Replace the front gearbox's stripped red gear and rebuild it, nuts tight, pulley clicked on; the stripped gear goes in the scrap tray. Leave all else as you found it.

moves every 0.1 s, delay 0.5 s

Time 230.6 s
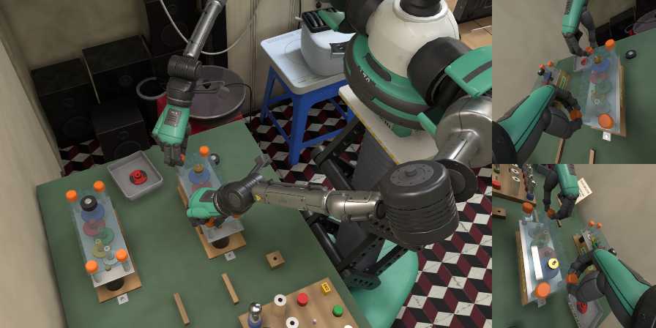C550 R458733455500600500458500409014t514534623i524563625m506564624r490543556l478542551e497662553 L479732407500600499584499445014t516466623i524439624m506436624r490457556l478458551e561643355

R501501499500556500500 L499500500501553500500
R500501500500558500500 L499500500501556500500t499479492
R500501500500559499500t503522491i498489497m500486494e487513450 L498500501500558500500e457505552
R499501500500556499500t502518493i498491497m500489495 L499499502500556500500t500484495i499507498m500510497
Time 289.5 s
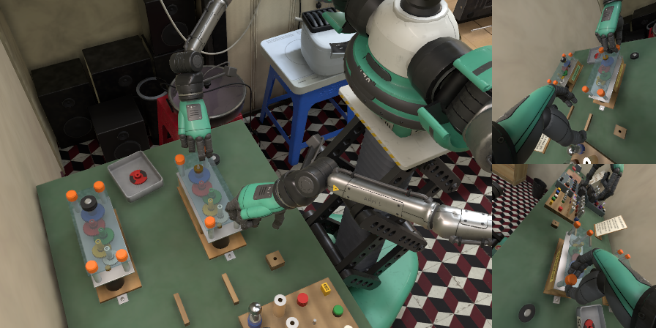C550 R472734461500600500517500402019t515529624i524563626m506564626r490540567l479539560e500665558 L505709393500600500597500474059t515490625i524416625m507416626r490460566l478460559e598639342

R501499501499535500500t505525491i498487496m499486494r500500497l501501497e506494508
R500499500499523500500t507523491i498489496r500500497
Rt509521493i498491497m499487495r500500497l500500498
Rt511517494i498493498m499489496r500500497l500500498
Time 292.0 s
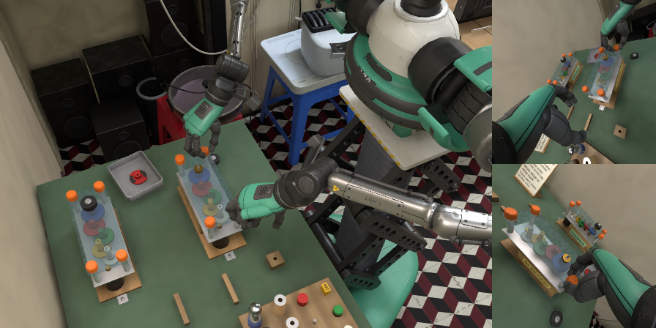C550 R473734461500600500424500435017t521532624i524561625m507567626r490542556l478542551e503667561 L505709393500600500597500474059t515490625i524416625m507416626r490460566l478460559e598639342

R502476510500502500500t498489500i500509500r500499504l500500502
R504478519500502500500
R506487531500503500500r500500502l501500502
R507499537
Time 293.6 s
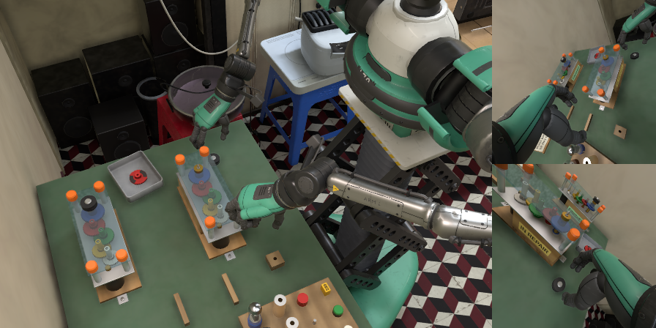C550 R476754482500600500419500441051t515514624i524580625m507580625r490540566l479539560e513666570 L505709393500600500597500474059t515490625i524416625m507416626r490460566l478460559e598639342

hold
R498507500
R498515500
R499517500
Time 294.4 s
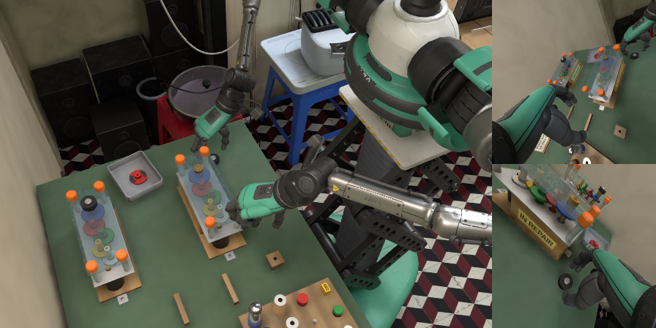C550 R475762482500600500418500443051t515514624i524580625m507580625r490540566l479539560e511669568 L505709393500600500597500474059t515490625i524416625m507416626r490460566l478460559e598639342

R500499500t500510500i500495500m500495500
R500499500500499500500t500499500i500499500m500499500
Rt502517495i499492497m499493496r500500499l500500499
Rt504533488i498483495m499484493r500500497l500500497
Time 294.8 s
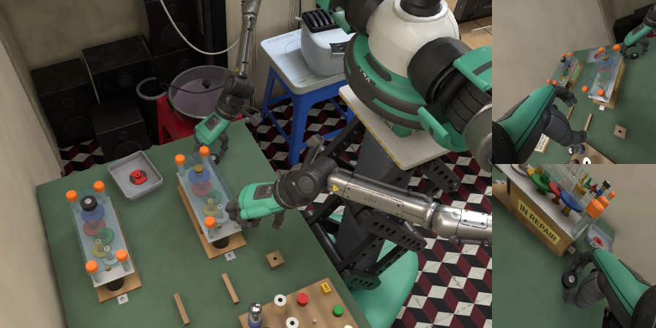C550 R475765482500600500418500443036t515521624i524572625m507572625r490540566l479539560e511671567 L505709393500600500597500474059t515490625i524416625m507416626r490460566l478460559e598639342

Rt505543480i497477492m499479490
R500498500m499480491r500500497l501500497
R501488500t505542480i497475491m499478491r500500497l501501497
R500476500
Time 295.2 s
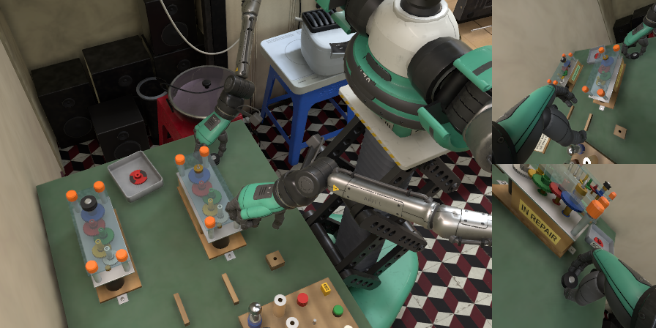C550 R475765482500600500419500441030t515523625i524569626m507568625r490540566l479539560e511671567 L505709393500600500597500474059t515490625i524416625m507416626r490460566l478460559e598639342

R500462499r500500497l500500498
R500453498t506539483i495478493m497479491r500500497l500500498
R500447496t507535486i495480494m496481492l500500498
R499445493t507533487i495482494m497482492r499501498l500501498
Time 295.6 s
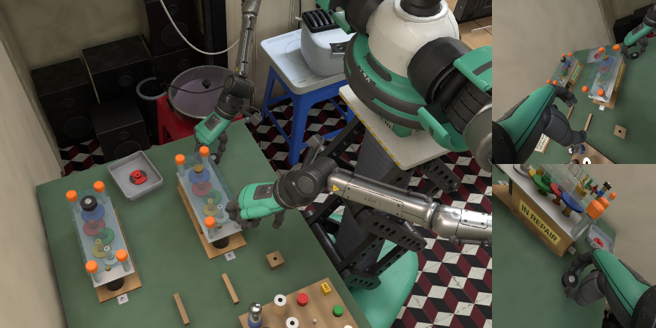C550 R475764482500600500419500441027t515526624i525569625m507567625r491540562l479539556e511670568 L505709393500600500597500474059t515490625i524416625m507416626r490460566l478460559e598639342

R497446488t506531488i496482494m499484493
R495450482t504529489i497483494m500486494l500501499
R492461471500500500500t503529490i498483495m500487495r500501499l500501499
R490475462t502529490e471506472
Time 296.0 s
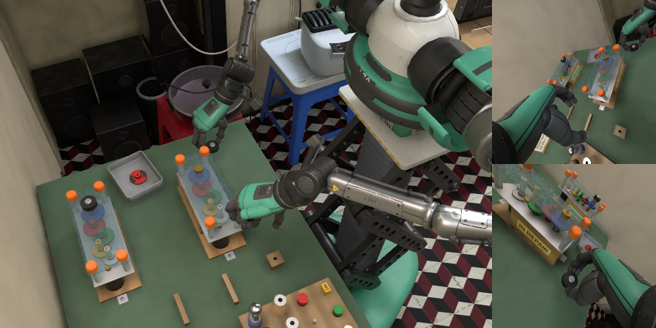C550 R475745481500600500419500442027t514526624i525568626m507567625r491540558l479540553e514663572 L505709393500600500597500474059t515490625i524416625m507416626r490460566l478460559e598639342

R487491455t502531488i498482494m499486494r500502499
R487503453
R490510462t503533488i498481494m499485494
R494511476t504535486i497480493m500484493
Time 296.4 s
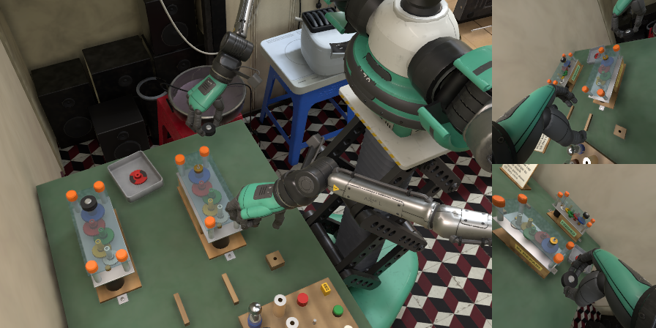C550 R473725473500600500419500442027t517525624i524568625m506566625r490541557l478541551e511660570 L505709393500600500597500474059t515490625i524416625m507416626r490460566l478460559e598639342

R497507490t504536485m500483493
hold
Rm499484493
hold
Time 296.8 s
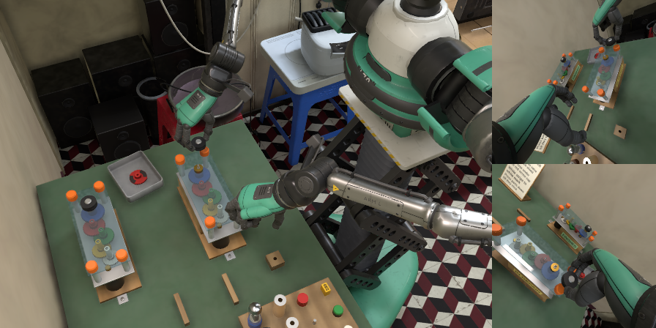C550 R468725455501600500419501441027t516525624i524568625m506566625r490542556l478541551e499665555 L505709393500600500597500474059t515490625i524416625m507416626r490460566l478460559e598639342

R500501499
R501502495
R503502490t503535486
R504502488
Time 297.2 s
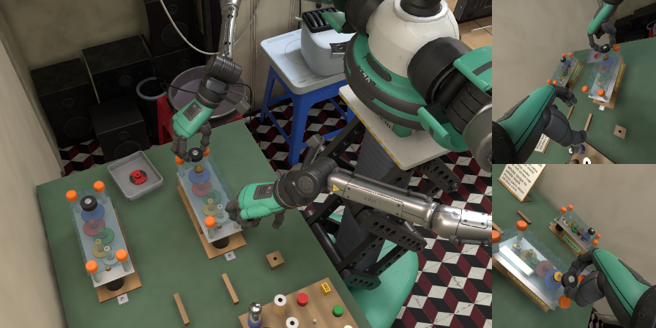C550 R467726453500600500419500442027t516525624i523568625m507566625r490542556l478541551e497667552 L505709393500600500597500474059t515490625i524416625m507416626r490460566l478460559e598639342

R504503489
R503507494
R501509498
R500507500
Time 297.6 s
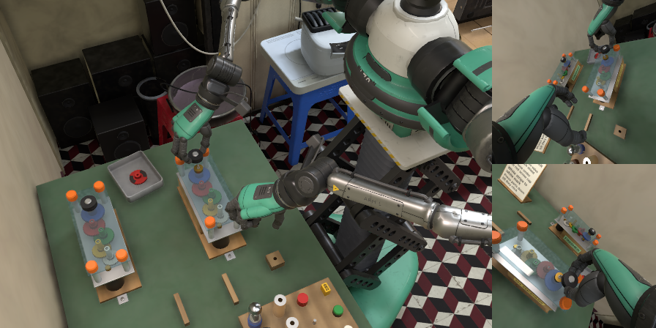C550 R468727451500600500419500442027t516525624i523568625m507566625r490542556l478541551e496668551 L505709393500600500597500474059t515490625i524416625m507416626r490460566l478460559e598639342

Rt503534487i498481494m499484494
hold
hold
R500504500
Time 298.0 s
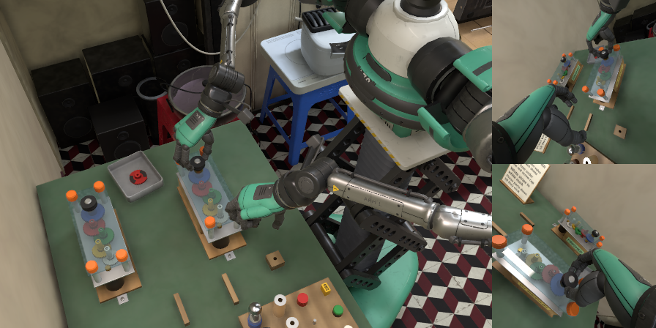C550 R469730448500600500419500442027t515525624i523568625m507566625r490542556l478541551e495670548 L505709393500600500597500474059t515490625i524416625m507416626r490460566l478460559e598639342

R500508500
R500510500t503533488m499485494
R500512501 L499500500
R499515501
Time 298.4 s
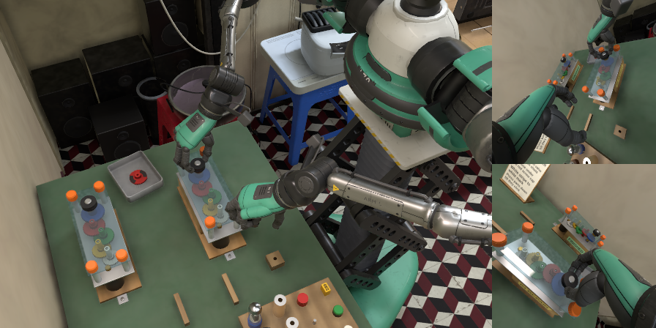C550 R469731448500600500419500442027t515525624i524568625m506566625r490542556l478541551e496670548 L505709393500600500597500474059t515490625i524416625m507416626r490460566l478460559e598639342

R499517501m500484493
R499518501t505535486m500484493
R500519501t506540483i498480493m500482492
Rt506543481i497479493m500481492
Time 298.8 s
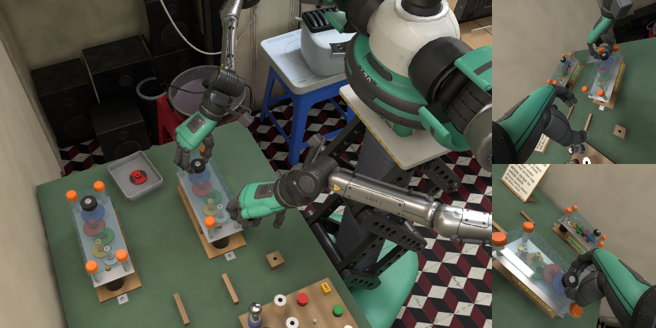C550 R469732448499600499419499442027t514525624i524568625m505566625r490542556l478541551e496671547 L506709393500600500597500474059t515490625i524416625m507416626r490460566l478460559e598639342

R500517502t506545480i497479493
R500514502
R500510502e499499499
R500506502 Le499496501
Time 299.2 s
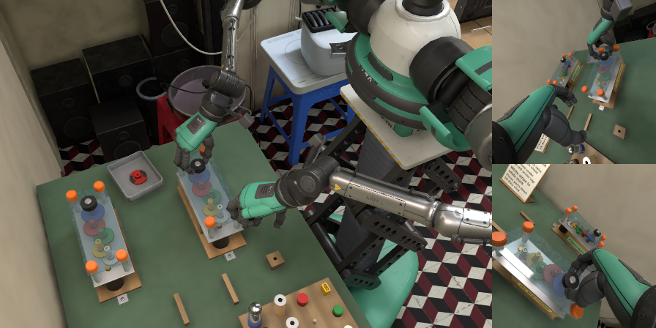C550 R468732447499600499419498442027t514523624i524566624m506564623r490542556l478541551e496671547 L506709393500600500597500474059t515490625i524416625m507416626r490460566l478460559e597639342

R500504501t506543481
R500504501t506541483i498480493m498482492
Rt506539484i498481494
Rt506538485m499483493
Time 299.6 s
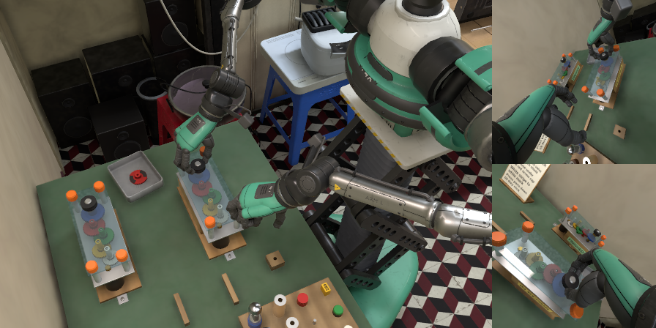C550 R468732448499600499419499442027t513524624i523566625m507565624r490542556l478541551e495671547 L505709393500600500597500474059t515490625i524416625m507416626r490460566l478460559e597639342

Rt505537486i497482494m500484493
R500504501t505535487i497483495m500485494
R501503501
R501501501
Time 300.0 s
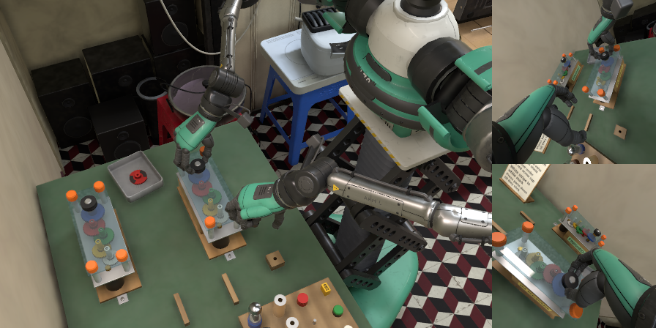C550 R468732448500600499419499442027t513524624i525566625m505565624r490542556l478541551e495670547 L505709393500600500597500474059t515490625i524416625m507416626r490460566l478460559e597638342

R500499501t505534488m499485494
R500498501
R500498501t504533489
hold
Rt504531489i497483495m499486494
Ri497484495
Rt502523493i498488496m500490496
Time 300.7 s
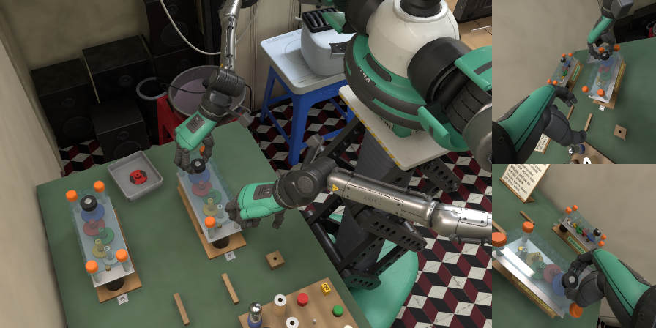C550 R468731448500600500419500442027t514524624i524567625m506566625r490542556l478541551e495670548 L505709393500600500597500474059t515490625i524416625m507416626r490460566l478460559e597638342

Rt501508499i500496499m500496499
R500500500t500499500i501500500m501500500
Rt500499500i500501500m500501500
R501500500500501500500t500499500i500502500m500502500
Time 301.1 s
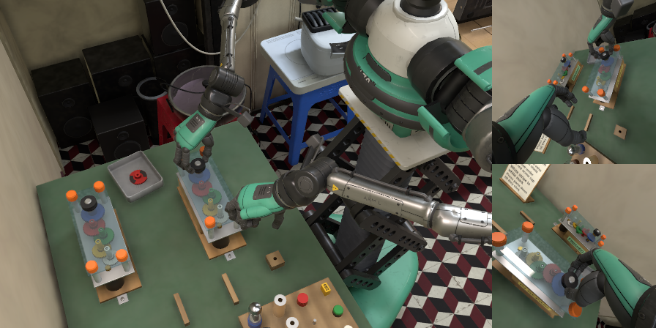C550 R469731448500600500419500442027t514524624i524567625m506566625r490542556l478541551e495670548 L505709393500600500597500474059t515490625i524416625m507416626r490460566l478460559e597638342

Rt500499500i500502500m500502500
R500500500500501500500t500495500i500506500m500506500r500499501l500499501
R500500500t501494500i499508500m500509500r500497503l501498503
R500498500500502500500t501496500i499506500m500507500r500498506l500498505
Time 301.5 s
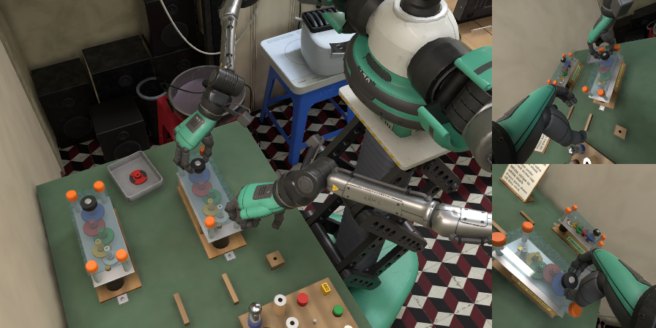C550 R468731448500600500419500442031t514522625i525568625m506567625r490542556l478541551e495670548 L505709393500600500597500474059t515490625i524416625m507416626r490460566l478460559e597638342

R500491500500505500500
R500482501500508500500r500500503
R501472503500509500500t500501500r500500502l501500502
R503468506501509500500t500505500i500497500m500497500r500500504l501500504
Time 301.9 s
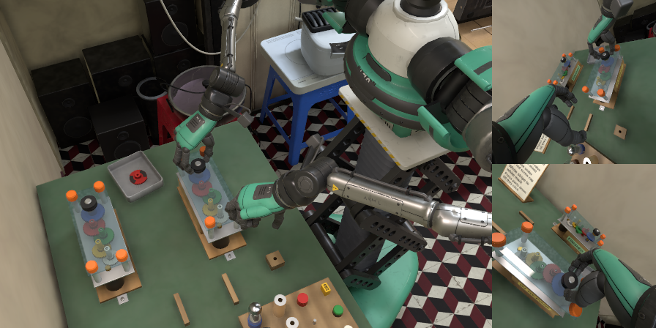C550 R469731448500600500418500443039t514519625i525573625m506571625r490542557l478541552e495670547 L505709393500600500597500474059t515490625i524416625m507416626r490460566l478460559e597638342

R504475514501509500500t500506500i500495500m500495500
R506489522500509500500t500506500i500495500m500495500
R507508528500510500500t500501500i500498500m500499500
R507522528500510500500t501510498i500495499m500496499r500500499l500500499
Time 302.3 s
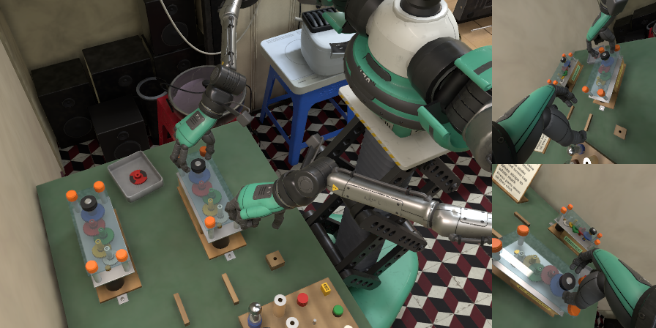C550 R468726448500600499414500450046t515516625i524577625m506577625r490540562l478539556e495668547 L505709393500600500597500474059t515490625i524416625m507416626r490460566l478460559e597638342

R505526518500509500500t500502500i500498500m500498500r499500500l500500499
R502521508500508499500t500508498i500496499m500496499r500500499e501505499
R500512501501506499500t499497500i500500501m500500501r500500501l500500501e497502495
R500504499
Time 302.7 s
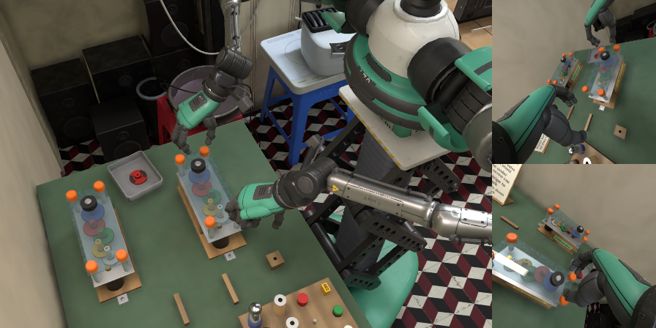C550 R470718455499600499408499461035t515522625i524572625m506572625r490540566l479539560e497666552 L505709393500600500597500474059t515490625i524416625m507416626r490460566l478460559e597638342

Rt500496501
hold
R500501501
R500506501
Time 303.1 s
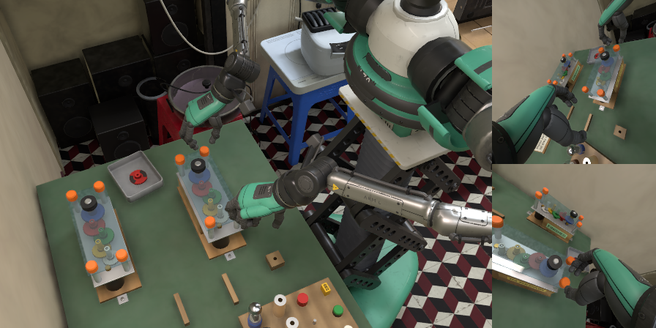C550 R472728462500600500404500474025t515528623i524569625m506569625r490540565l479539559e498668554 L505709393500600500597500474059t515490625i524416625m507416626r490460566l478460559e597638342

R500512501
R500513500
R500511500t500503500i500495499m500496499
R500507500t500508500i500490499m500491499
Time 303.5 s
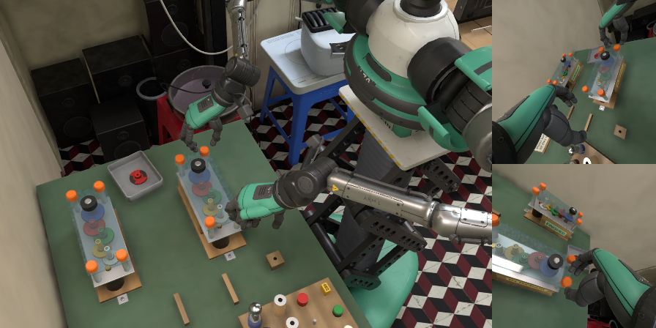C550 R472728461500600500403500475030t515524624i524569626m506570626r490540566l478539560e498669553 L505709393500600500597500474059t515490625i524416625m507416626r490460566l478460559e597638342

Rt500512500i500494500m500488500
Rt500507500i500495500m500495500
R501500500500501500500t500501500i500499500m500500499
Rt502517494i498491497m499493496r500500498l501500498
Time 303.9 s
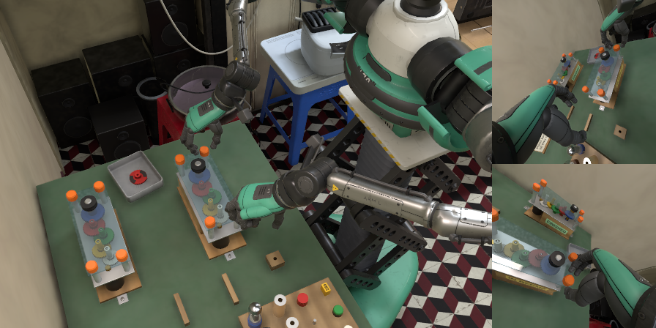C550 R472733461500600501403500475030t515524624i524569626m506570626r490540566l478539560e499670553 L505709393500600500597500474059t515490625i524416625m507416626r490460566l478460559e597638342

R500500500500501500500t504532485i497483493m499485492r500500497l501500497
R500500500t506540479i496478491m499480490r500500497
R500500500500502500500t506540478i497478490m499480489r500500497l501500497
R500499500500509500500t508541478i497477490m498479489r500500497
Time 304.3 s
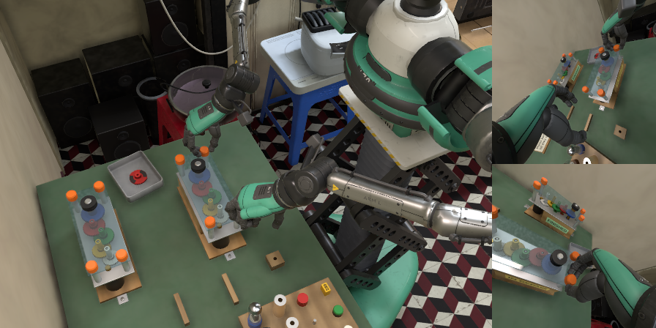C550 R472734462500600500403500475018t515530625i524563626m506562626r490540566l478539560e499671553 L505709393500600500597500474059t515490625i524416625m507416626r490460566l478460559e597638342

R500499499499516500500r500500497l501500498
R500499498499524500500t507539480i493480492m497479490r500500497l500500498
R500499498500529500500t508536482i491483493m496481491l500500498
R499499498500528500500t509533484i492484493m500486493r500501497l500500498e491510473
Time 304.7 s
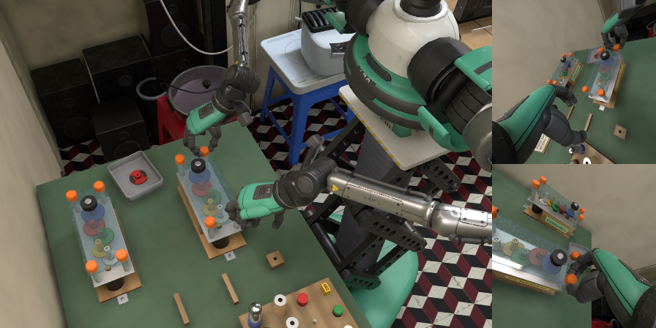C550 R472734462500600500403500476014t514532624i523562625m507561625r490540563l479539557e499671552 L505709393500600500597500474059t515490625i524416625m507416626r490460566l478460559e597638342

R498499499500523500500t512530487i495484494m504492496l500501498
R498500500500514500500t513528488
Rt513527488r500501499l500501499
Rt513526489i495485494l500501499
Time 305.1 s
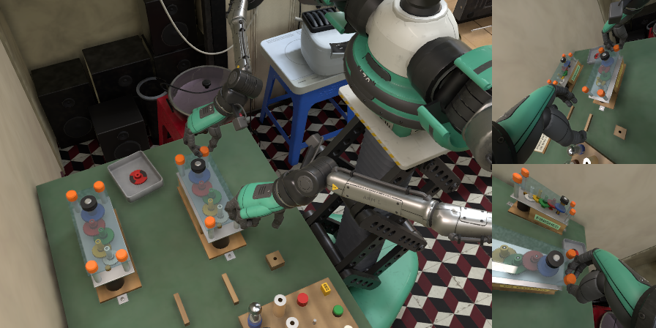C550 R472734462500600499400500502009t511534623i528560625m502556623r490540560l479539554e496675545 L505709393500600500597500474059t515490625i524416625m507416626r490460566l478460559e597638342

Rt513525490r499501499
Rt510519493i496489496m501491496
Rt504507499i498496499m501497499r500500501
R498500500500500499500t500499500i500501500m500501500r501499501l500499501
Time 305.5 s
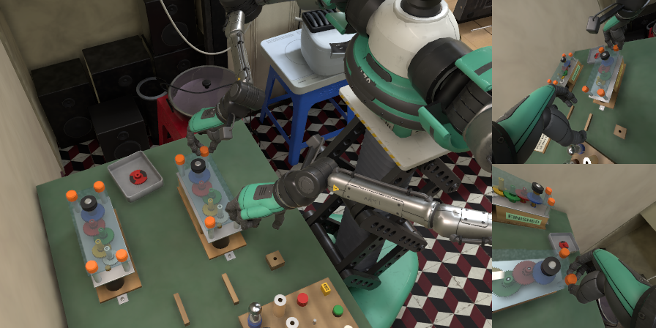C550 R473734461499600500404499528011t510534623i526560625m504560624r490541557l479540552e494677540 L505709393500600500597500474059t515490625i524416625m507416626r490460566l478460559e597638342

Rt500499500i500502500
R499500500500500500500t501499499i500503500m500502500
Rt501499499i500503500m500503500
R500500500500499500500t502495500i500506500m500507500r500500501l501500501
Rt505492501i500510500m501509501r499500503
R500499500500498500500t505494501i499510500m501506501r499499504l501499505
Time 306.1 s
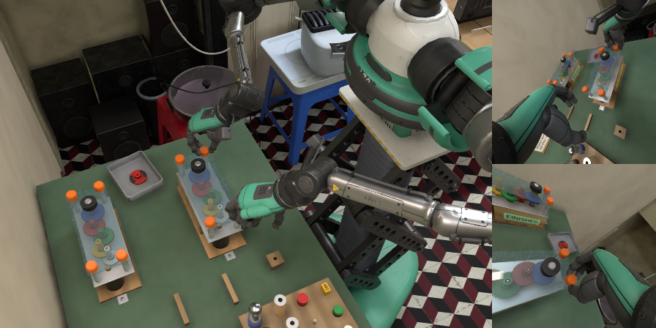C550 R472734461500600500404500527014t508531624i526560625m504560624r491541557l478540552e494677540 L505709393500600500597500474059t515490625i524416625m507416626r490460566l478460559e597638342

R500496500500492500500t504497501i497506500r500498503
R500493501500485500500i498500500m501500500r500500505
R500489501500481500500t501501500i499498500m501500500l500500502
R500486501500480500500t501497500i500501500m501504500r500501503l500500502
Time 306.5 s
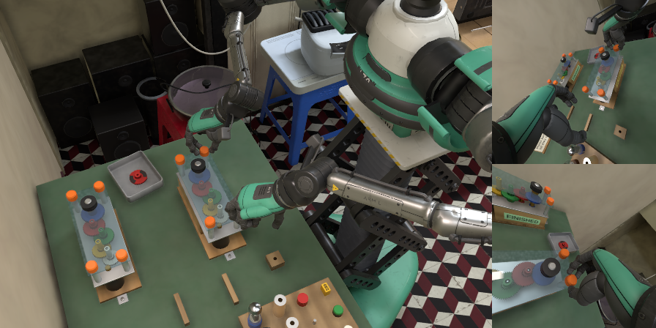C550 R472734461500600500404500527023t510527623i526565625m504566624r491540558l479540553e494677540 L505709393500600500597500474059t515490625i524416625m507416626r490460566l478460559e597638342

R500485501500480500500t500492500i500508500m500509500
R500486503500481500500t500486500i500513500m500514500l500500501
R498487507500481501500t500484500i500515500m500515500
R496486511500481500500
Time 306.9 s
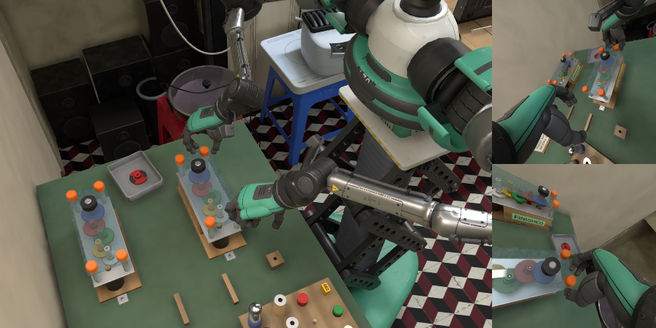C550 R472732461500600500401500513033t514523624i524572625m506570625r490539564l479539557e495674545 L505709393500600500597500474059t515490625i524416625m507416626r490460566l478460559e597638342

R494485515500481500500
R492484518500481500500m500502500
R492485520500480500500
R492485520500480500500
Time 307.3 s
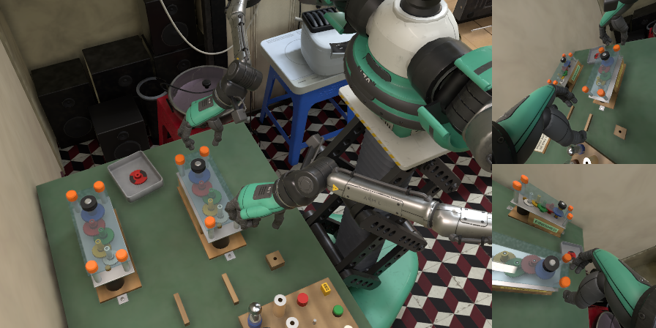C550 R472726462500600500401500485053t515513624i524581625m506581625r490540566l479539559e498669553 L505709393500600500597500474059t515490625i524416625m507416626r490460566l478460559e597638342

R492485520500481499500
R492485520500481499500
R492486519500481500500
R493488517500481500500
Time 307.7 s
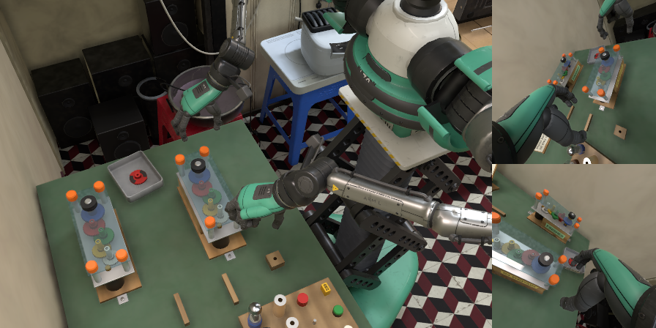C550 R469720469500600501409500458070t515504624i524589625m506589625r490540566l479539559e506662565 L505709393500600500597500474059t515490625i524416625m507416626r490460566l478460559e597638342

R493490515500481500500
R495491512500480500500
R496494509500480500500
R497496506500482500500
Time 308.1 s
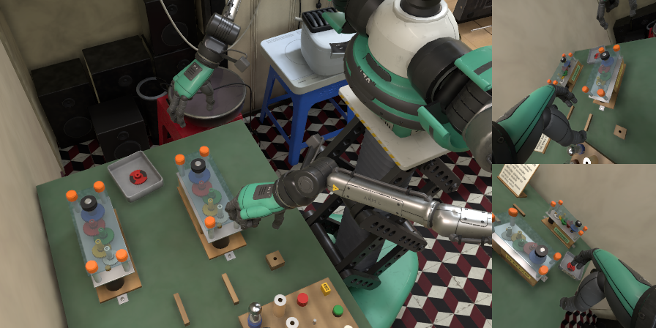C550 R466714477500600500424501435070t515504624i524589625m506589625r490540566l479539559e514656574 L505709393500600500597500474059t515490625i524416625m507416626r490460566l478460559e597638342

R499498503500488500500
hold
hold
hold
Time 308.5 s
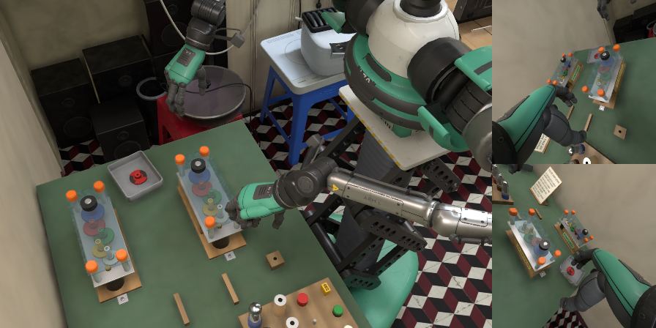C550 R463710483500600500445500416070t515504624i524589625m506589625r490540566l479539559e518654576 L505709393500600500597500474059t515490625i524416625m507416626r490460566l478460559e597638342

hold
hold
hold
hold
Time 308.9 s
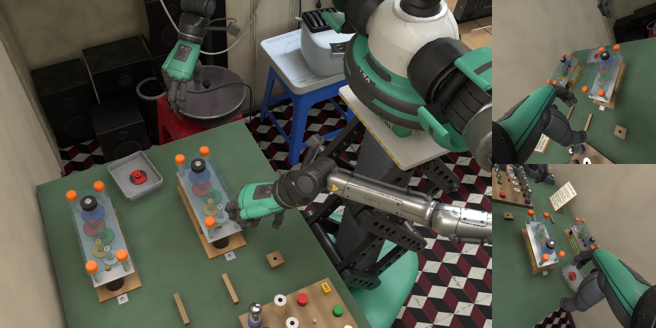C550 R463709484500600500458500409070t515504624i524589625m506589625r490540566l479539559e518653576 L505709393500600500597500474059t515490625i524416625m507416626r490460566l478460559e597638342

hold
hold
hold
hold
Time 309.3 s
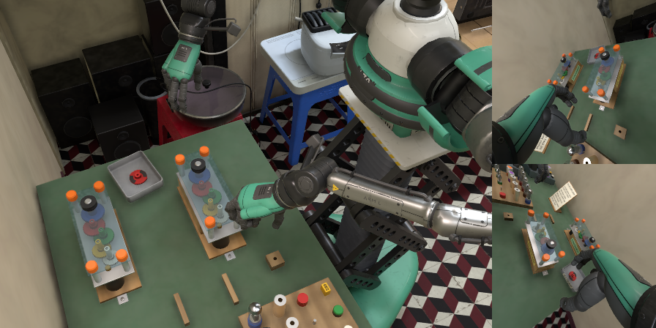C550 R463709484500600500458500409070t515504624i524589625m506589625r490540566l479539559e518654576 L505709393500600500597500474059t515490625i524416625m507416626r490460566l478460559e597638342

hold
hold
hold
hold
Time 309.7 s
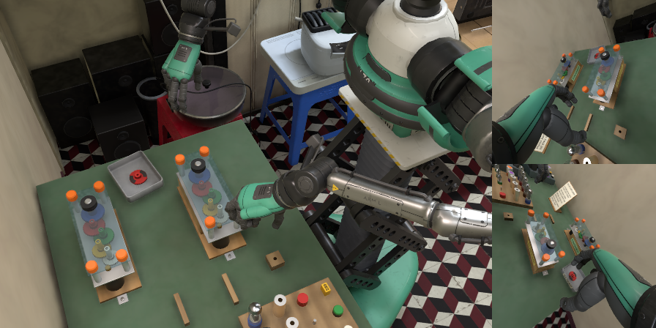C550 R463709484500600500458500409070t515504624i524589625m506589625r490540566l479539559e518654576 L505709393500600500597500474059t515490625i524416625m507416626r490460566l478460559e597638342

done
